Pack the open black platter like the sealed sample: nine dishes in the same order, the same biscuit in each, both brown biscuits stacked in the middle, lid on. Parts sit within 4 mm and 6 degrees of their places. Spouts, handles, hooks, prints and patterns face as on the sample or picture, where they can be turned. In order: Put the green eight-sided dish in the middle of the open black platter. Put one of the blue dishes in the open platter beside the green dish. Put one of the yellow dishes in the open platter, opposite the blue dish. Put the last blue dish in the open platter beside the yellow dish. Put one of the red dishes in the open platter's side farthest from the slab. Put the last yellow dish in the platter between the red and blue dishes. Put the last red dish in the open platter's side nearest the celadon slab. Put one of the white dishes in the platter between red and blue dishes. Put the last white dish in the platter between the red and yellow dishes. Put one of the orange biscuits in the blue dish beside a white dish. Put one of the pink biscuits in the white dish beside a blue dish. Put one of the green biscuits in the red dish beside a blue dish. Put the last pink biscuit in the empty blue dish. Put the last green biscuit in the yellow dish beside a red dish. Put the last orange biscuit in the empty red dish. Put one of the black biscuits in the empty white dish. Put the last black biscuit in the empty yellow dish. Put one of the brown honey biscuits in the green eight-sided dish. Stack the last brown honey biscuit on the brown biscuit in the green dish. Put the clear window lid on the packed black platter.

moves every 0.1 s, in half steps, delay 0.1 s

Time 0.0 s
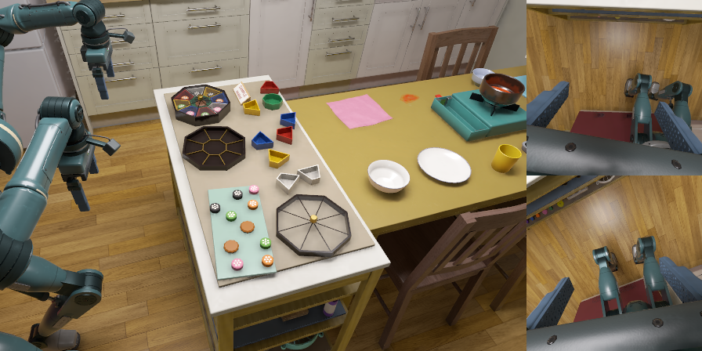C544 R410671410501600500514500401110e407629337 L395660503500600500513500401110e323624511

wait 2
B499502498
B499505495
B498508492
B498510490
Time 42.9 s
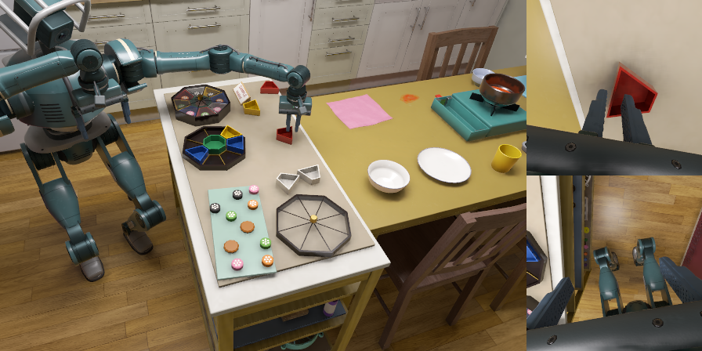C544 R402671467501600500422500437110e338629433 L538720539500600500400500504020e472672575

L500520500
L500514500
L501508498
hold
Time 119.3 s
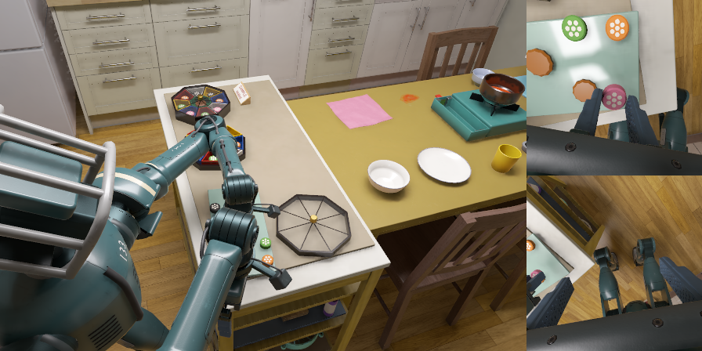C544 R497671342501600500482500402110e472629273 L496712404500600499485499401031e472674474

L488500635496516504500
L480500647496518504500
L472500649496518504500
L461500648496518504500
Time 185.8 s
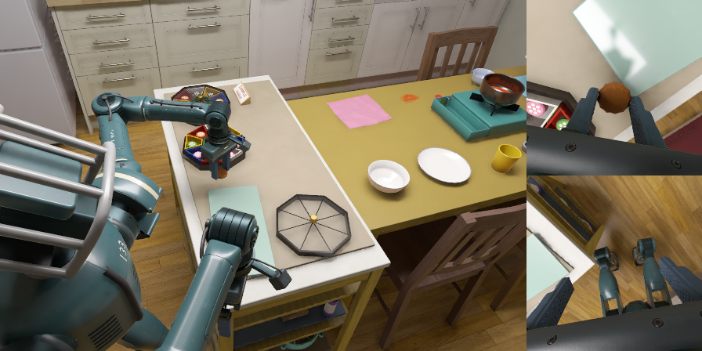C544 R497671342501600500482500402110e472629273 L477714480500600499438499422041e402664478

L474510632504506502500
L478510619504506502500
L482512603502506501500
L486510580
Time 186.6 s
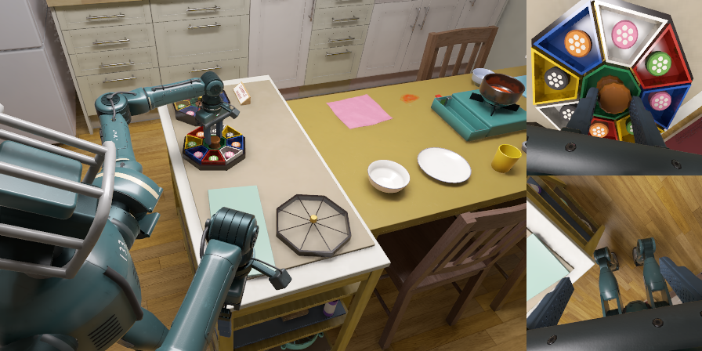C544 R497671342501600500482500402110e472629273 L470717518500600499433499425041e405664480

hold
hold
hold
L500504500
L500510500
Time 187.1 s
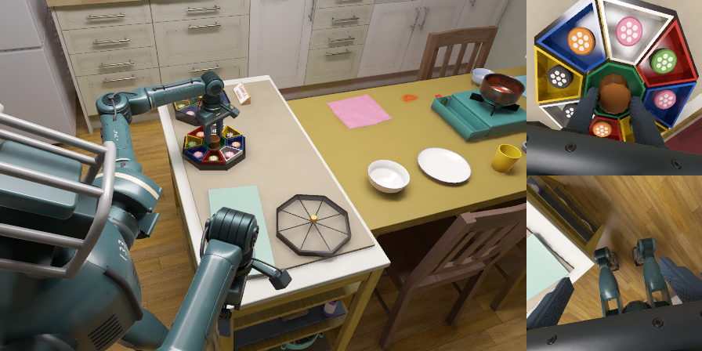C544 R497671342501600500482500402110e472629273 L470718519500600500433499426041e406664480

L500516500
L500518500
L501516498
L501514498
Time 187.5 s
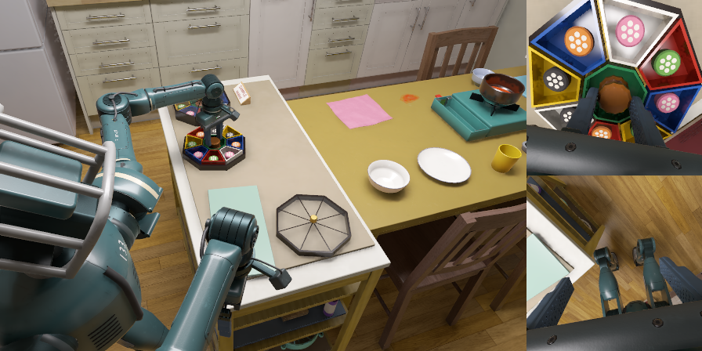C544 R497671342501600500482500402110e472629273 L470721519500600500433499426041e406665480

L500510500
L502506501
hold
L500502500500500500504
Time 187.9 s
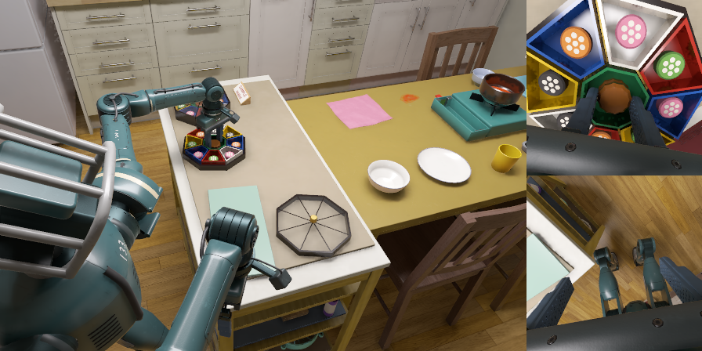C544 R497671342501600500482500402110e472629273 L470723519500600500433499426041e406665480

hold
hold
hold
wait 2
L500488500
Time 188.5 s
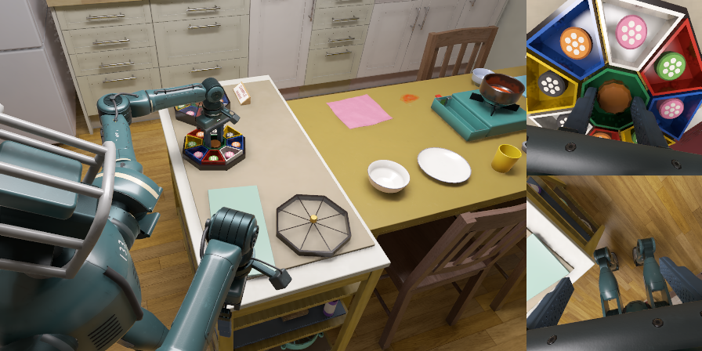C544 R497671342501600500482500402110e472629273 L470723519500600500433499426045e406665480

L500474500
L500458500
L501452498
L505454494e504496500
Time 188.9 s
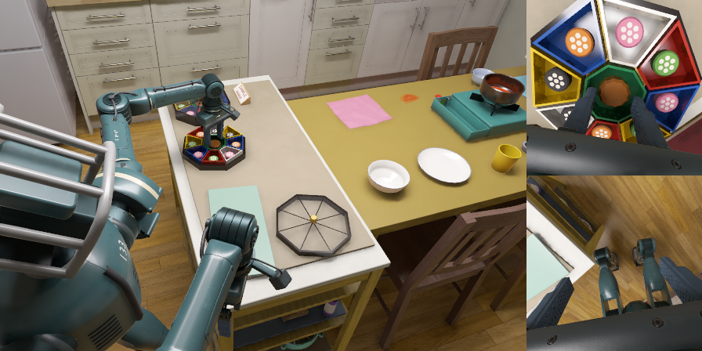C544 R497671342501600500482500402110e472629273 L470718519500600500433500426045e406664480

L516464486500500500496e508498502
L539478462e515504505
L561494437500502500500
L580502417
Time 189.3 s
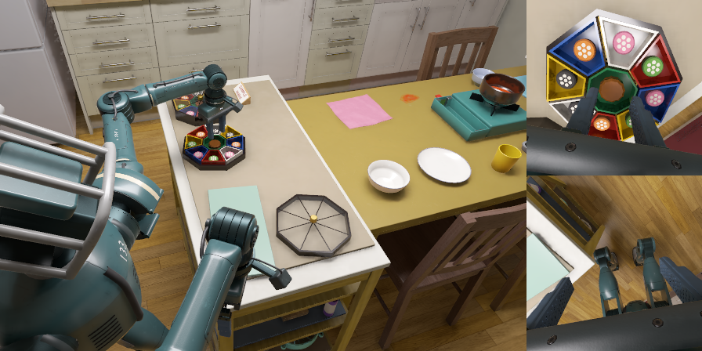C544 R497671342501600500482500402110e472629273 L474710515500600500433500426041e408663481

L589502408500502500500
L594500402
L595500400500502500500
L595502400498504499500
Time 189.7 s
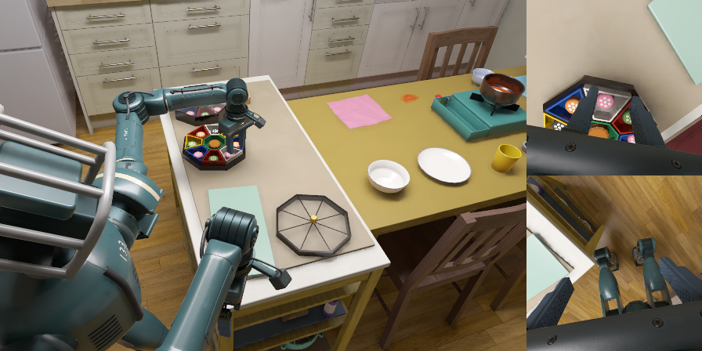C544 R497671342501600500482500402110e472629273 L492710496499600500432500427041e419665484

L595502400
L594504402498502499500
L594506402500502500500
L594508402500502500500
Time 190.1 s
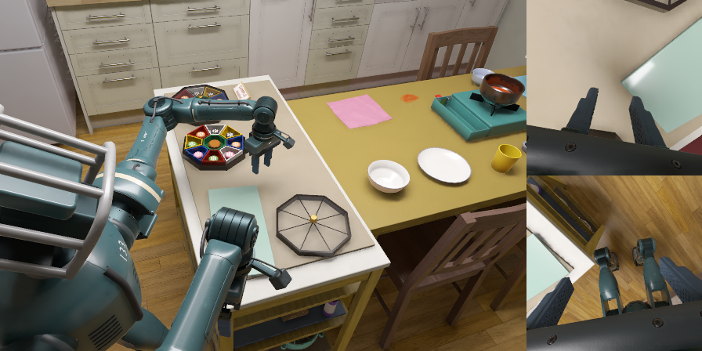C544 R497671342501600500482500402110e472629273 L513710474500600500430500428041e440669485

L594510402
L592512405501502498500e611524457
L591512405501504498500e605520448
L581510415
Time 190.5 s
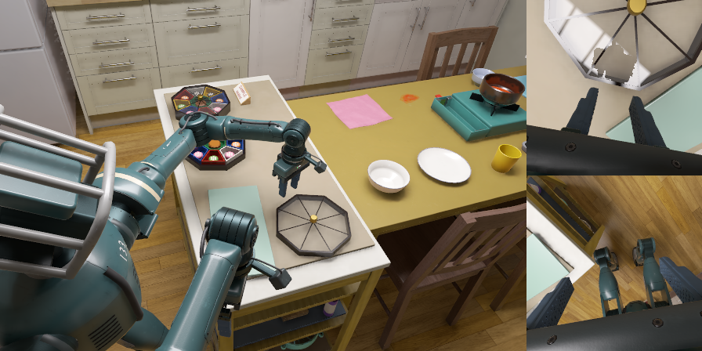C544 R497671342501600500482500402110e472629273 L536713451500600501429500430041e471677474

L564510431
L544506453
L524502474
L512502490498502499500
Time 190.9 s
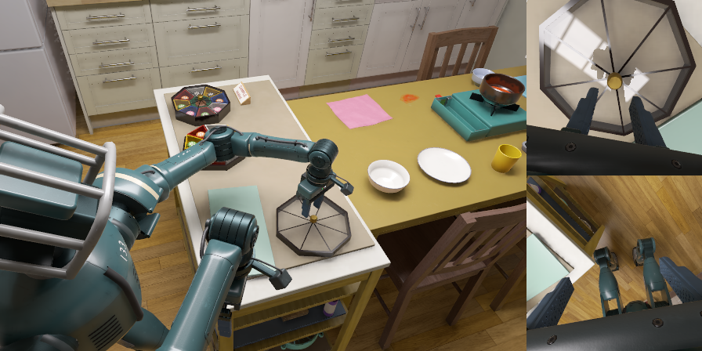C544 R498671342501600500482500402110e472629273 L548714438500600501428500430041e481679467

hold
L500500500
hold
L500500500
hold
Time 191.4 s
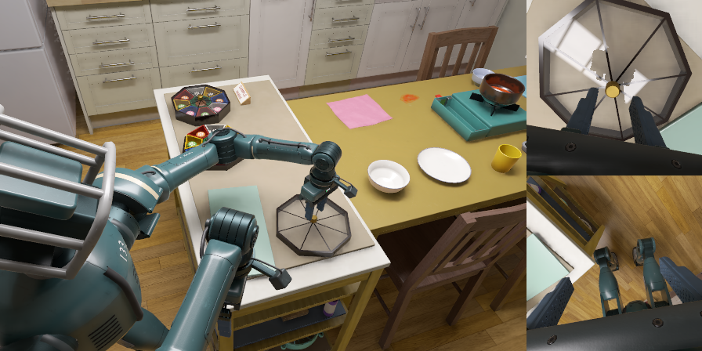C544 R497671342501600500482500402110e472629273 L549714437500600500428500431041e483679466

L500502500
L502510501
L502520501
L502528501
L502530501499500497500
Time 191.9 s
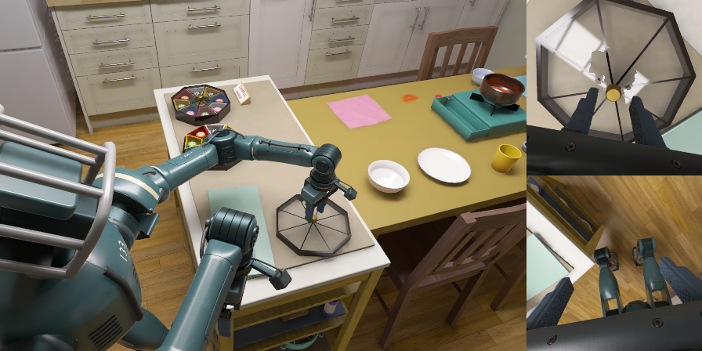C544 R497671342501600500482500402110e472629273 L549718437500600500428500431041e482681466

L501526503
L499520502
hold
hold
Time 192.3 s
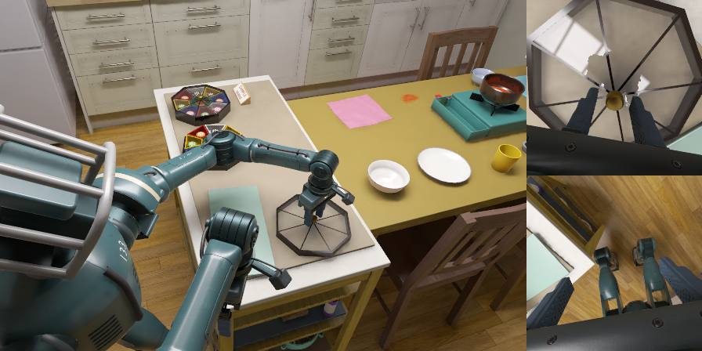C544 R497671342501600500482500402110e472629273 L550722437501600499428500431041e481682467

hold
L501500498500500500460
hold
L500500500
hold
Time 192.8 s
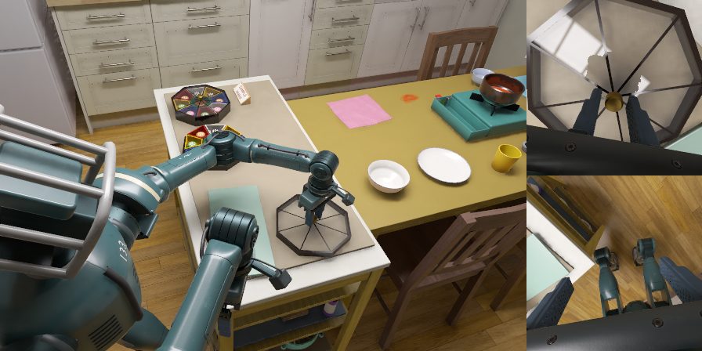C544 R497671342501600500482500402110e472629273 L550722437501600500428500431023e481682467

hold
hold
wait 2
L500488500
L500474500
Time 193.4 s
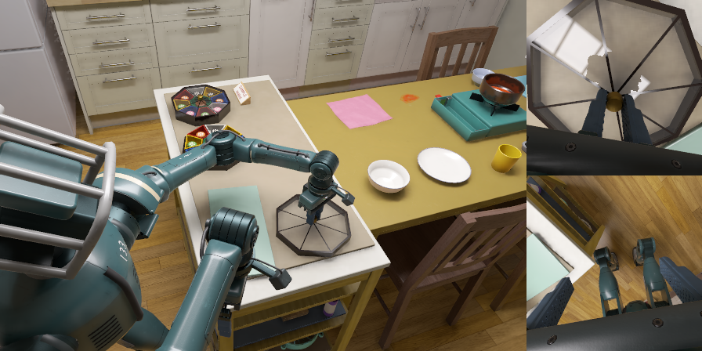C544 R497671342501600500482500402110e472629273 L550722437501600500428500431020e481682467

L501456498
L500446500
L495446506
L486456515
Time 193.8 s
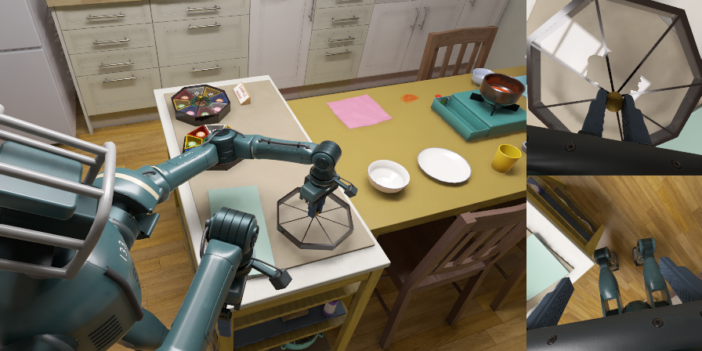C544 R497671342501600500482500402110e472629273 L549711438501600499428500431020e483679466

L463474537500498500500
L443488561
L424496580
L415498589500498500500
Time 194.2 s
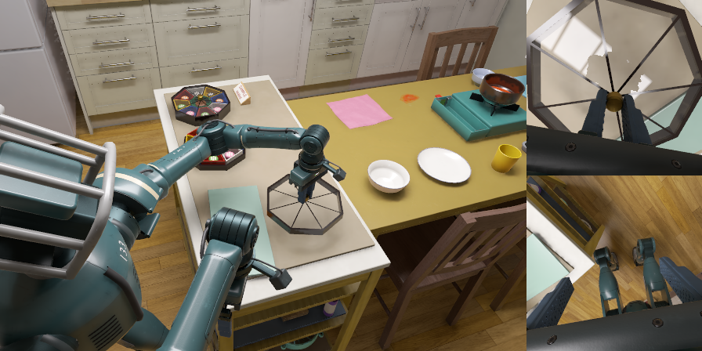C544 R497671342501600500482500402110e472629273 L538708449501600500428501430020e470677475

L408500595
L408498595499496502500
L410498594
L409498595e389474520
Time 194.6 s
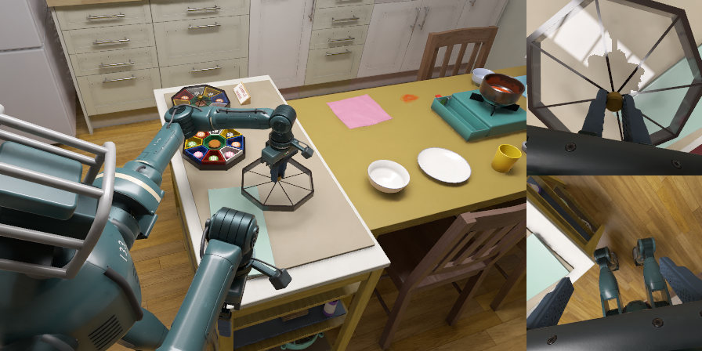C544 R497671342501600500482500402110e472629273 L518708470501600499430500429020e445671484

L409498595500498500500
L408500595500496500500
L408504595
L410504594502498501500
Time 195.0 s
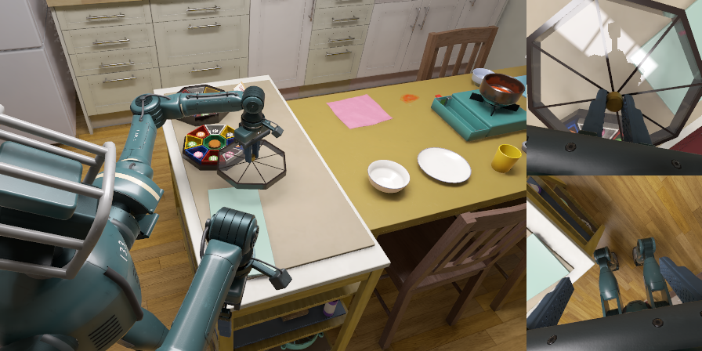C544 R497671342501600500482500402110e472629273 L500708488501600499431500428020e428667485

L410506594502498501500
L412508590
L421508581500496500500e453498487
L434506570e465502489
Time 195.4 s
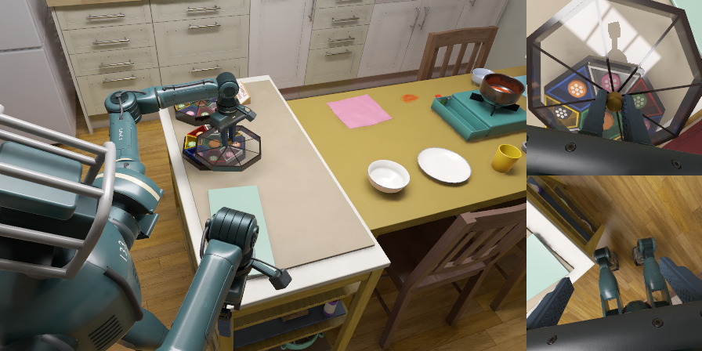C544 R497671342501600500482500402110e472629273 L479710509501600499432500426020e410664481

L449506553e477502493
L461504538e484504496
L478504522e492504498
L489502512e496498498
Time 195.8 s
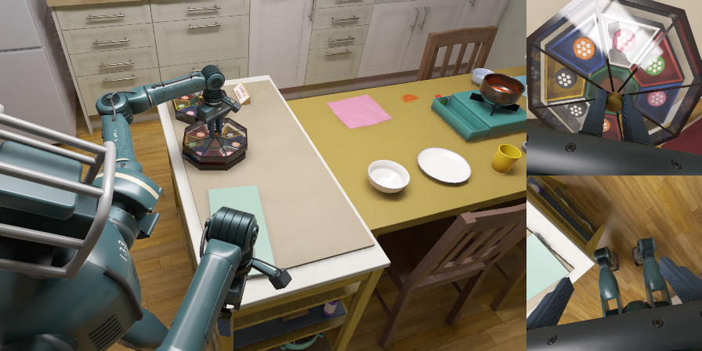C544 R497671342501600500482500402110e472629273 L470712518502600499433500426020e406664480

hold
hold
L500498500
hold
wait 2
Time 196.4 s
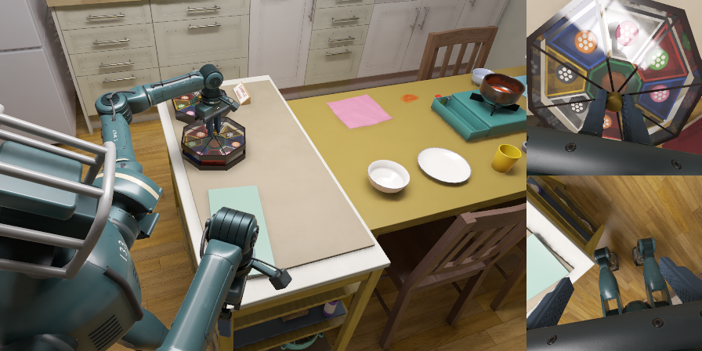C544 R497671342501600500482500402110e472629273 L470712519501600499433500426020e406664480

L500504500
L500508500
L500512500
L500514500
L500514500
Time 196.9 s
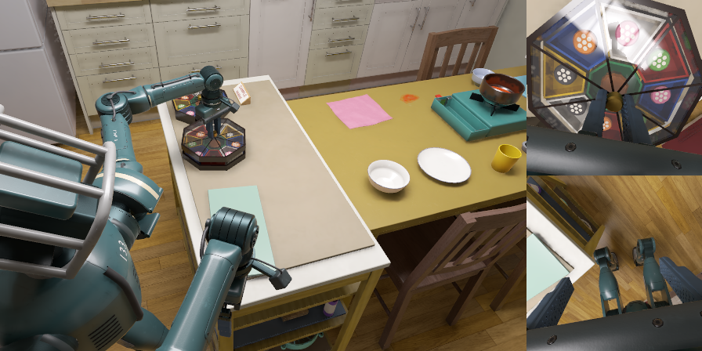C544 R497671342501600500482500402110e472629273 L470714519501600499433500426020e406664480

L498514499
L500512500
L500510500
L501508498502500501500
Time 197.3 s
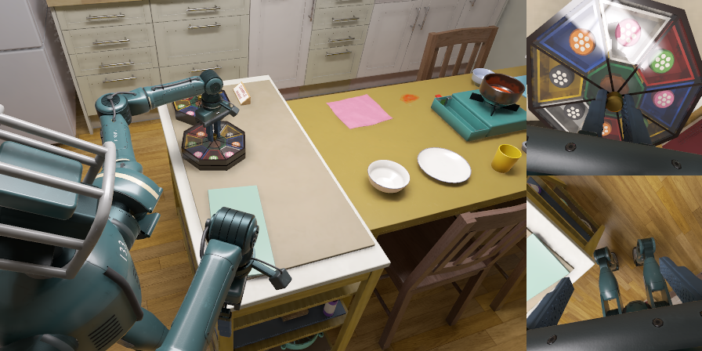C544 R497671342501600500482500402110e472629273 L470717519501600499433500426020e405665480

L501506498
L500506500
hold
hold
L500504500500500500517
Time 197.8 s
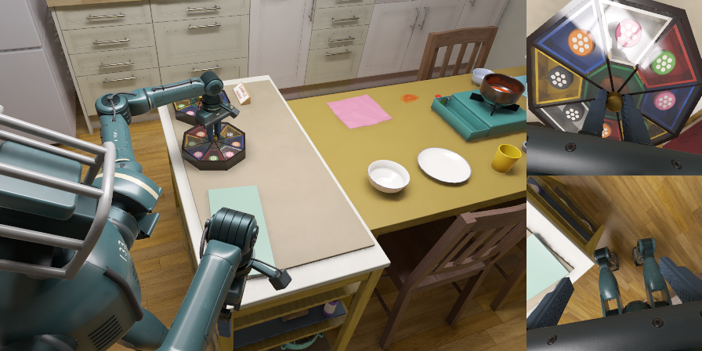C544 R497671342501600500482500402110e472629273 L470718519501600500433500426020e405665480

L500502500
hold
L500494500
L500484500
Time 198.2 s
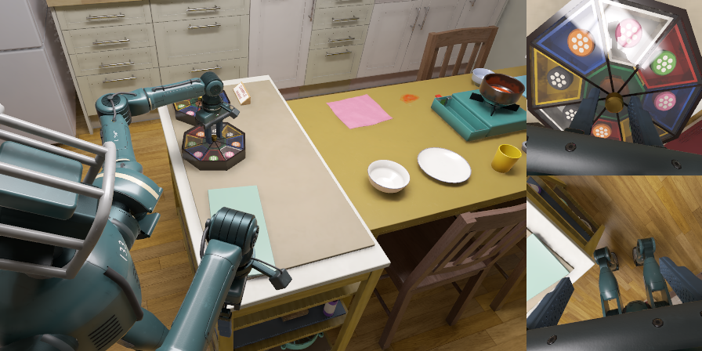C544 R497671342501600500482500402110e472629273 L470718519501600499433500426037e405665480

L500468500
L500446500
L501428498
L498420490
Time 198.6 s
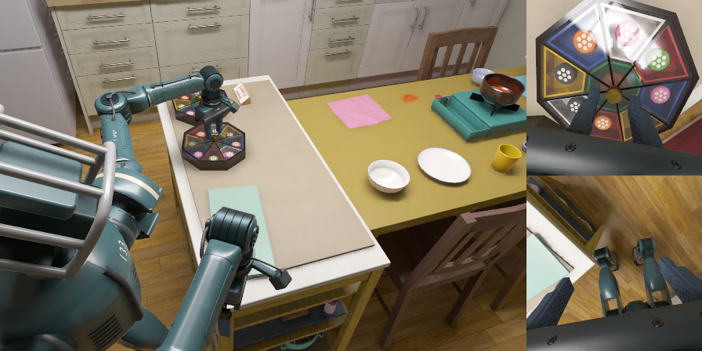C544 R497671342501600500482500402110e472629273 L470709519501600500433500426037e406662480

L493418479500500500533e496462491
L483426453e474438476
L476440427e457450469
L473466417
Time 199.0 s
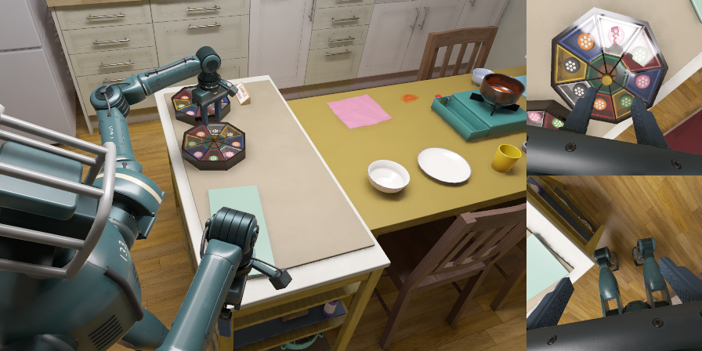C544 R497671342501600500482500402110e472629273 L468694514501600500433501426050e404655477

L473494419499500502500
L479508440
L486510462
L494506481
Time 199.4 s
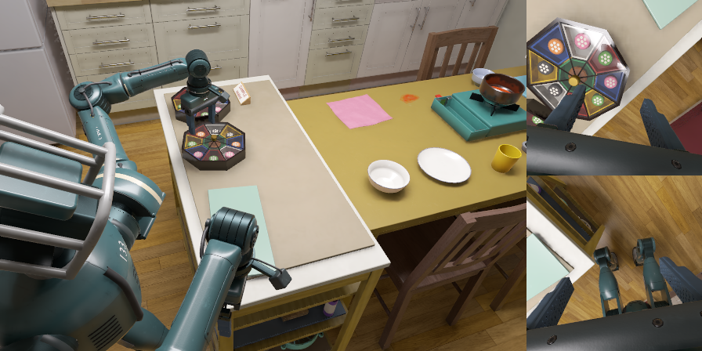C544 R497671342501600500482500402110e472629273 L463690498500600501433500426070e394652472

hold
L500502500
hold
hold
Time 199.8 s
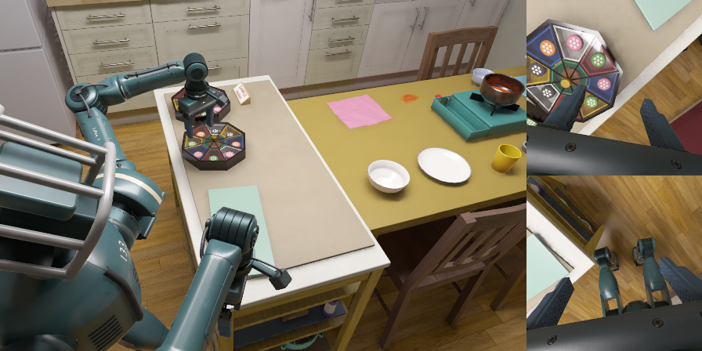C544 R497671342501600500482500402110e472629273 L462691495500600500433500426070e393652471

hold
hold
hold
hold
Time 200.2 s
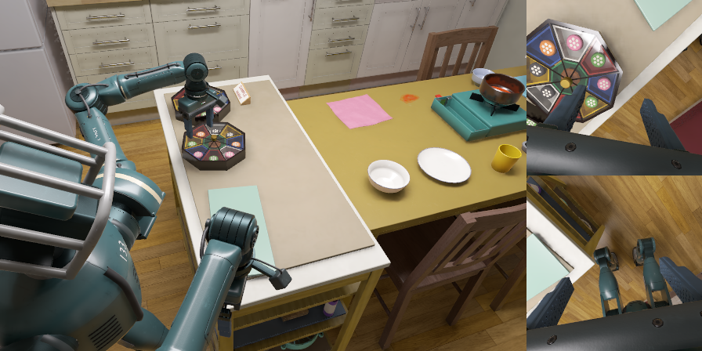C544 R497671342501600500482500402110e472629273 L462691495500600500433500426070e393653471

hold
hold
hold
hold
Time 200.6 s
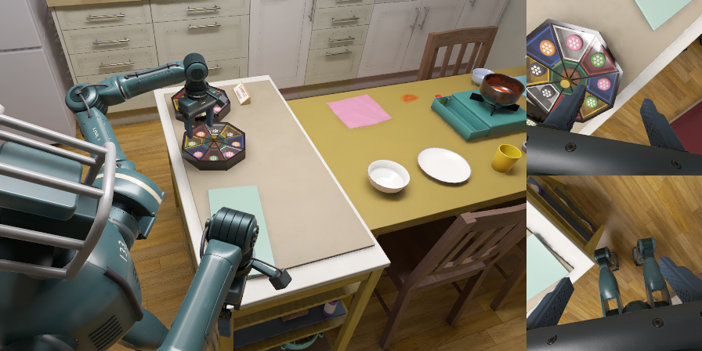C544 R497671342501600500482500402110e472629273 L462691495500600500433500426070e393653471

done
